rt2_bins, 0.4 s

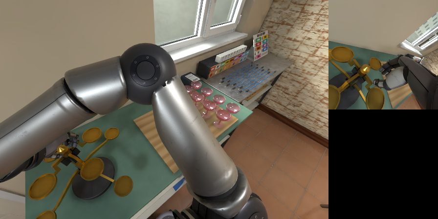R 447 84 329, 17 6 -98, 68 -73 8, 23, tips 12 22 105, 17 57 105, 3 57 105, -10 58 102. Base. Head -37 46. Camera 116 -49 696, 56 -42 -72, -60 -80 0

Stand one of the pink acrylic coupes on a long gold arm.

0 128 128 128 128 128 128 0 128 95 123 128 163 121 128 156 125 127 149 127 128 128 128 128 128
